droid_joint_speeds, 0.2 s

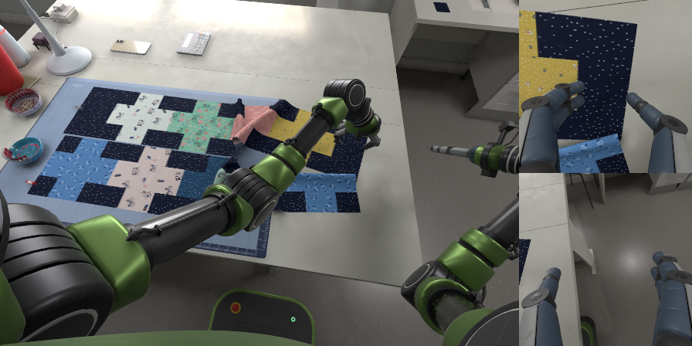R joints 39 21 102 55 -107 67, 597 -470 118, 61 -8 -79, -10 -100 2, 126, tips 0 -75 146, 12 74 147, -12 74 147. L joints -32 41 62 36 -78 105, 641 -190 47, 21 -8 -97, -21 -98 3, 60, tips 0 39 146, 12 -38 147, -12 -38 147. Torso joints 655. Camera 100 9 729, 49 9 -87, 18 -98 0

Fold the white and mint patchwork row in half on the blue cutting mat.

[0.00, 0.00, 0.00, 0.00, 0.00, 0.00, 0.00, 0.000, 0.000, 0.000, 0.000, 0.000, 0.000, 0.000, 0.000, 0.000, 0.03, 0.40, -0.83, 0.07, 0.03, 0.00, 0.52, 0.000, 0.000, 0.000, 0.000, 0.000, 0.000, 0.000, 0.000, 0.000, 0.000]
